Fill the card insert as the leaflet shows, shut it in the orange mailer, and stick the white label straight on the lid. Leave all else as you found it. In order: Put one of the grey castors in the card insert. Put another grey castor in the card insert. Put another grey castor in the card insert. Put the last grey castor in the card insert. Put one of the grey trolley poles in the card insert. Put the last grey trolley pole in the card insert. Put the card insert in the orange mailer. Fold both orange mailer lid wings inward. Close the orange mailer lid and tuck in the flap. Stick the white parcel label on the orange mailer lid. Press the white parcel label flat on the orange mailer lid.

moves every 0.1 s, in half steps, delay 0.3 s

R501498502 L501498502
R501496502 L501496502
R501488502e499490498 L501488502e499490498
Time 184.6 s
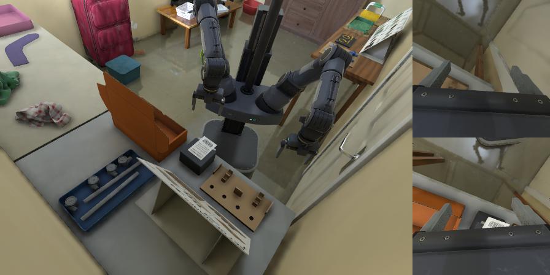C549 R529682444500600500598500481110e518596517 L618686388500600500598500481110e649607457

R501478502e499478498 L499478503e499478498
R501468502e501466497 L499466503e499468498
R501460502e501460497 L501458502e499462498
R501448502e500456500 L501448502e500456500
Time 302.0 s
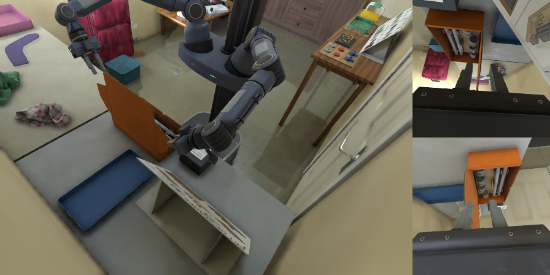C549 R410657462551576459563500577030e425600550 L495663382446571545436500423030e572604418

R510510493500500500500
R503500500500502500500 L502498503
hold
hold
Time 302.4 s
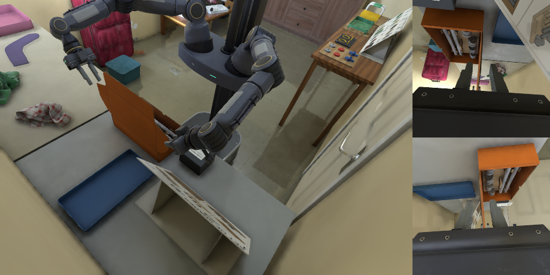C549 R408665455554571455563500577030e425610541 L493665383445571545436500423030e572605418

hold
hold
R504498502 L500498503
hold
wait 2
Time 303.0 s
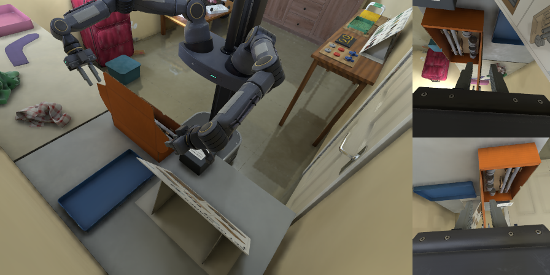C549 R408665455554571455564500577030e425610541 L493665383445571545436500423030e572605418

R512510493 L493510510
R521522484 L485524519
R525530481 L480530523
R522528483 L481526522
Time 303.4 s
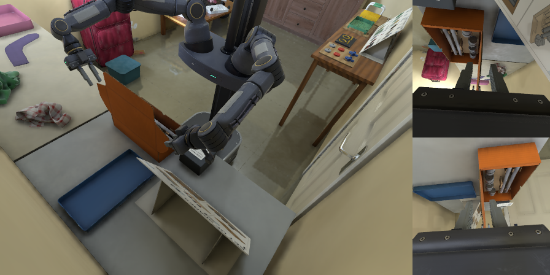C549 R408666454554571455564500577030e425610541 L493666384445571545437500423030e572605418

R523526485 L481526522
R520522487 L483524518
R514514492 L490514510
hold
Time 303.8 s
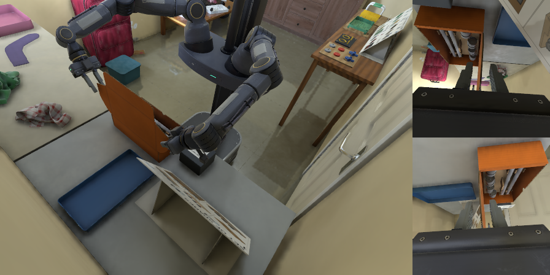C549 R413672450554571455564500577030e425613540 L488672388445571545436500423030e570607418

L502498503
R501496502500500500470 L502498503500500500470
hold
R501498502
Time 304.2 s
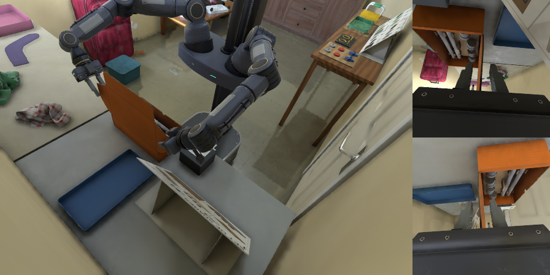C549 R415674449554571455564500577030e425613539 L487674389445571545436500423030e570608418

hold
hold
hold
hold
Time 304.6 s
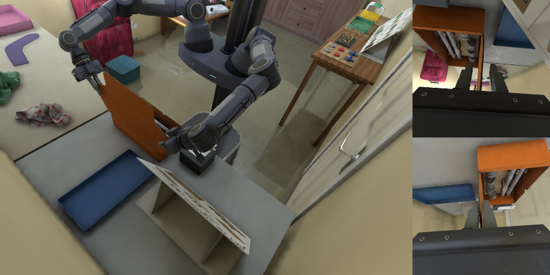C549 R415674449554571455564500577003e426613539 L487674389446571545436500423025e570608418

hold
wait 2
R504498505500506500500 L502498503500492500500
R505498506500516500500 L505498506500484500500
R510498510500526500500 L509498511500474500500
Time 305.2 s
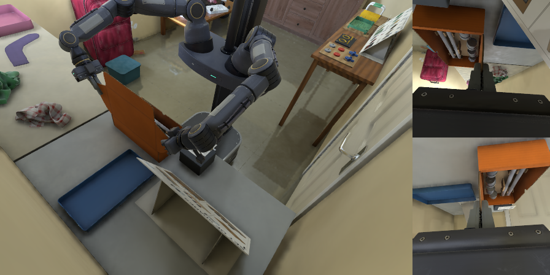C549 R415674449554571455564500577002e426613539 L487674389446571545436500423002e570608418

R513498510500534500500 L508498514500466500500
R514498512500538500500 L509498516500462500500
R516498511500540500500 L508498517500460500500
R516498508500540500500 L507498515500460500500
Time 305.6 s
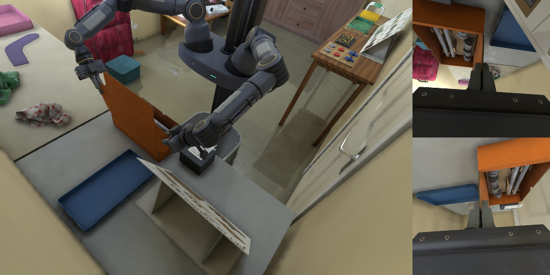C549 R416674450546571446576500565002e424608548 L488674391439571535450500413002e578601418

R516498508502540499500 L505498516502460499500
R515498506502540499500 L505498516502460499500
R516498505502540499500 L503498518500460500500
R517500502500538500500 L502498516500462500500
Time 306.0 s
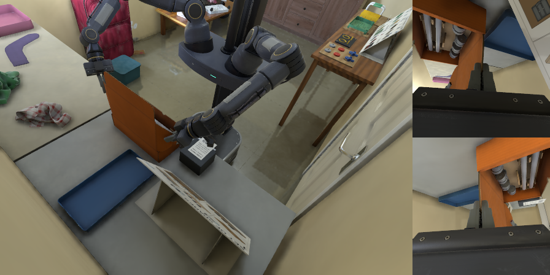C549 R419674452528571435591500540002e424599558 L489674394431571516477500403002e587592421

R517500502500538500500 L501498517500462500500
R517500502502538499500 L499498516502462499500
R518500501502538499500 L498498517502460499500
R517500499502538499500 L497498515502462499500
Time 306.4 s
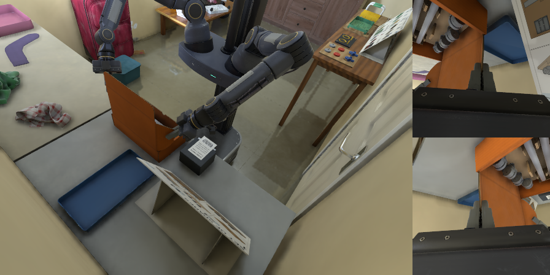C549 R421674453511570430599500516002e426591559 L489674396429570498502500400002e588586423

R519500498502538499500 L495498516500462500500
R518500497502538499500 L495498516500462500500
R518500497502538499500 L494498515502462499500
R516500495502538499500 L491498514502462499500
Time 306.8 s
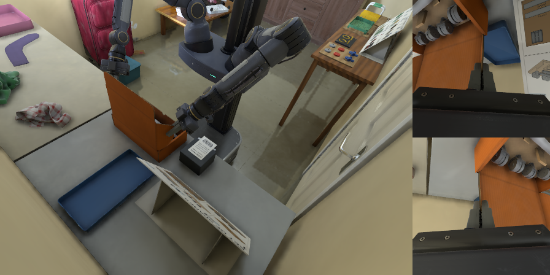C549 R425674453488570430599500484002e436575547 L489674400433570476534500406002e580576428

R515500493502538499500 L491498514500462500500
R514500492500536500500 L491498512500464500500
R514500492500534500500 L491498512500466500500
R512500493500530500500 L493498510500470500500
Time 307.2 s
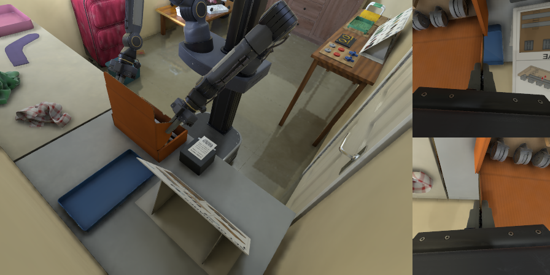C549 R428674452470571436590500457002e450566531 L487674402443571458559500419002e566569435

R511500494500526500500 L493498510498472501500
R510502500495518504500 L499502511495480504500
R511506504490510507500 L504504512490490507500
R515510513484504515500 L512508516484496515500
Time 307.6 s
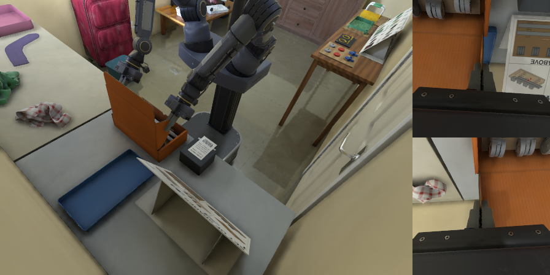C549 R430674451456570445578500437002e463563519 L486674404454571446576500435002e555567441

R517516519479502519500 L517514519477498520500
R520520523474500522500 L519518521473500523500
R518522524472498526500 L520520523471502525500
R520524523472498526500 L520522523470504523500e476586463
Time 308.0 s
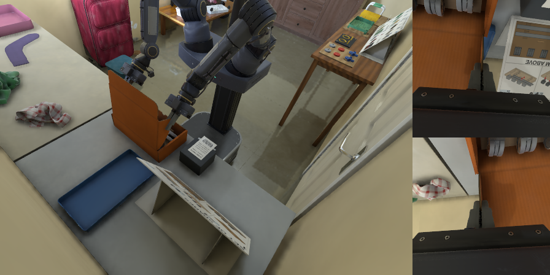C549 R432676453447560440575500434002e460568517 L487676407451560437579500439002e554573436

R517526522472498526500 L519524521470504523500
R515528519474496525500 L518524517471504522500
R513526517477496525500 L515524516473504521500
R514524515479496521500 L513522513476502518500
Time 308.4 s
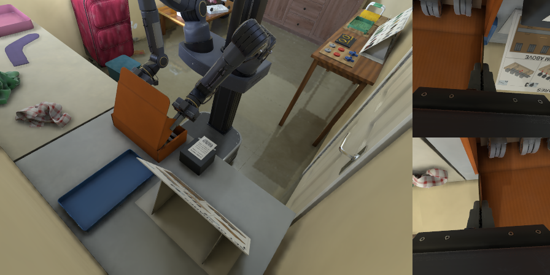C549 R436680457440536429576499435002e454584508 L491680411441536428578500437002e550590429

R511520511483498518500 L511518511481500515500
R508512507490498510500 L508510507489500509500
hold
hold
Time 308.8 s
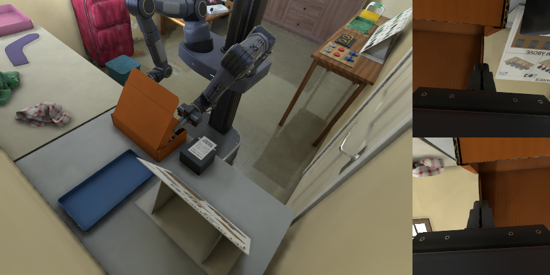C549 R438685460438515423578501437002e453602501 L494685414436514424576499435002e545607426

R503502500500500500518
hold
hold
hold
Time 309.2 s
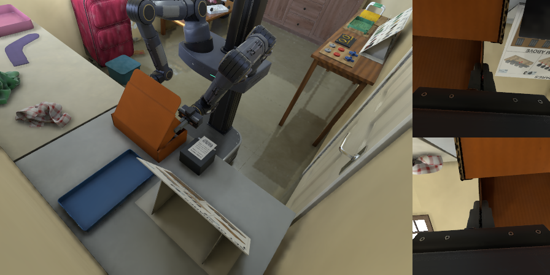C549 R438686461438513423578501437002e453603501 L494686414436512424576499435002e544609426

R505496506 L501500502
R528488534
R553474563503498498540
R561442569514492492540
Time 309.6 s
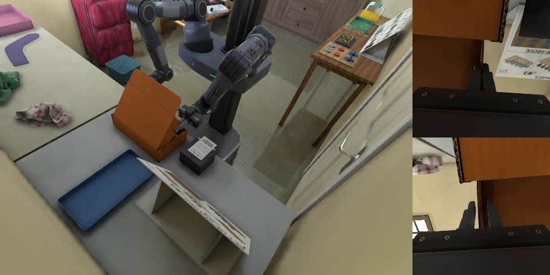C549 R439686461438513423578501437020e453604501 L494686414436513424576499435002e544608426

R554408557521486489538
R547384535523480487500
R547380515521476489500e558306596
R552380486520468493500e579306623
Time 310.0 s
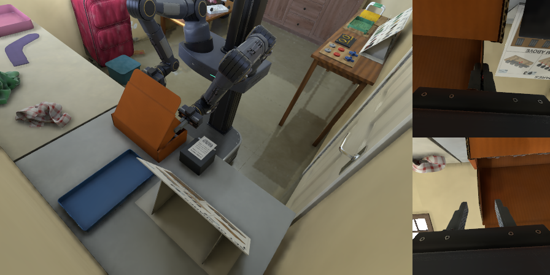C549 R449675473442522421581503441063e454591504 L494686414436513424576499435002e544608426

R557388456519460498500e586334648
R558402428522452506500e576378649
R558416411529446511500e560418628
R548446415539444515500e540454585
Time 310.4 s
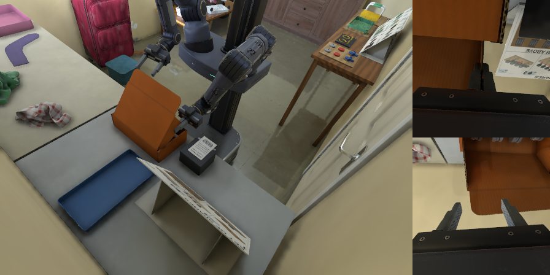C549 R459652471462536415592506461072e468554527 L494686414436512424576499435002e544608426

R538472428551444517500
R526494442560446519500
R518504451563448520500
R515510453566452520500
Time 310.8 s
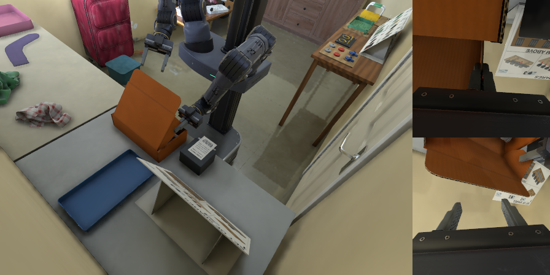C549 R470640454490556418598521502072e476543547 L494686414436512424576499435002e544608426

R514512452565454519500
R516516445566456517500e489548387
R512518446568458516500
R511516449562462515500
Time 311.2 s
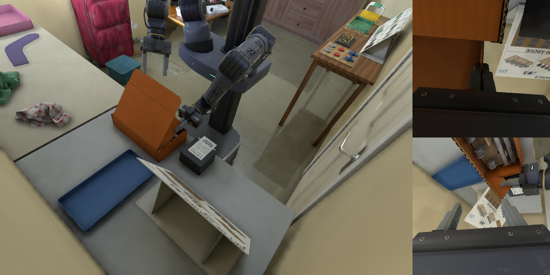C549 R473641443502586448586525545072e470547539 L494686414436512424576499435002e544608426

R507514457551470514500
R504524472534480509500
R501534489516490505500
R499528498
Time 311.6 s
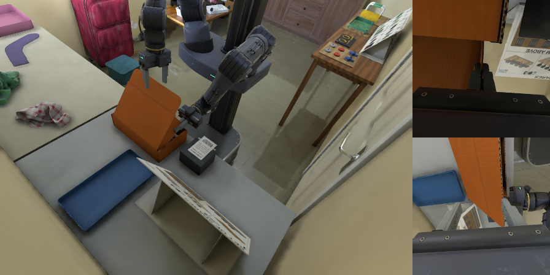C549 R475645432500599490567508574072e474561513 L494686414436512424576499435002e544608426

hold
R500500503500500500500
hold
hold
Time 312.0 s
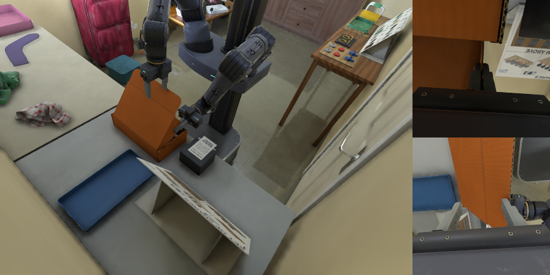C549 R475650430498600497564504577072e475566507 L494686414436512424576499435002e544608426

hold
hold
hold
R498498501
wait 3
R501510504
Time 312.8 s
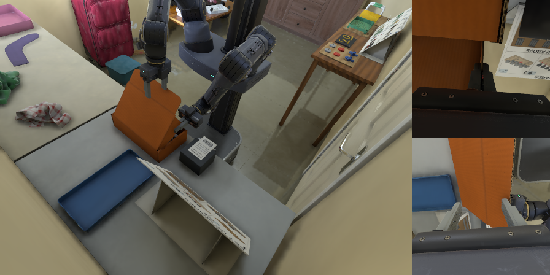C549 R475650430498600497563503577072e475566507 L494686414436512424576499435002e544608426

R501522504
R504526509
R510520513
R513522517 L501498502500500500500
R513526517
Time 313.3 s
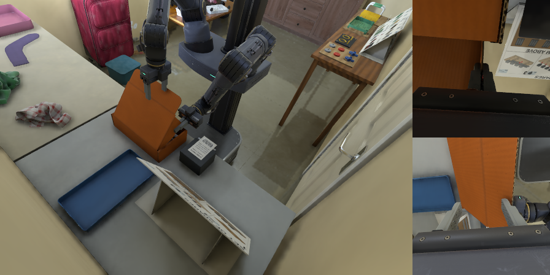C549 R475653431498600497564503577072e475567506 L494686414436512424576499435002e544609426

R512530516
R511534514
R509536511
R506538508
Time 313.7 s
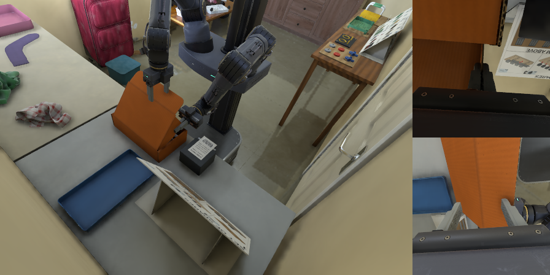C549 R477657433498600497564503577072e475566507 L494686414435511424576499435002e544609426

R504538505
R500538503 L498498501
R497536500
R494536495
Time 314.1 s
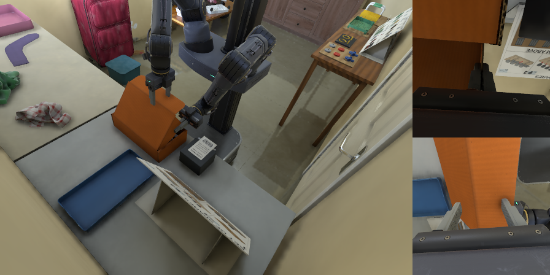C549 R479664435498600498564503577073e475568505 L494686414435512425576499435002e544609426

R491534492
R490530490498500501491
R492526493500500500500
R495522496500500500481
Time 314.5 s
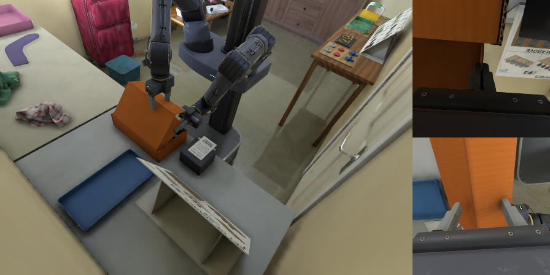C549 R478670434499600498564503577073e474571503 L494686414436512424576499435002e544609426

R494514495492500506500
R495512496485500514490
R495512496482500516500
R496510498482500516490
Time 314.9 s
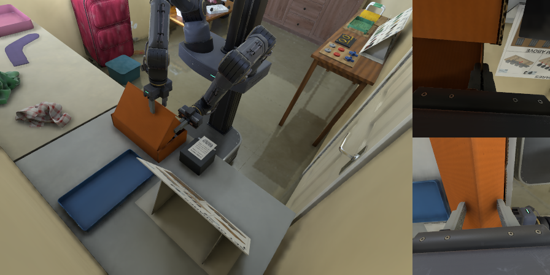C549 R476673432498600498564503577056e474574501 L494686414436512424576499435002e544609426

R495506496482500516500
R497506500484500515490
R496504498485500514500
R497502500487500513500
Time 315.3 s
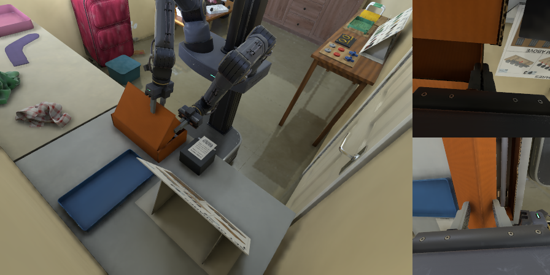C549 R475674431486598483562522575039e479569503 L494686414436511424576499435002e544609426

hold
L501498502
hold
hold
